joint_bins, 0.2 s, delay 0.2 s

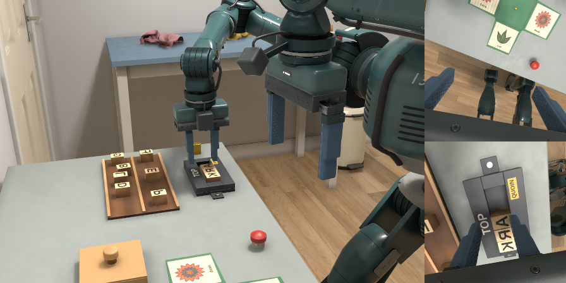R joints 124 52 -123 112 -73 79 152, 418 -241 55, -1 0 -100, -99 16 1, 41. L joints 134 35 -110 89 -55 98 -130, 448 175 239, 0 0 -100, 0 -100 0, 110. Torso joints 260. Base. Camera 783 671 502, -36 -85 -39, -92 40 -2

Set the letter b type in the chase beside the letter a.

120 118 126 89 132 130 93 95 128 128 128 128 128 128 128 255 127 128 128 128
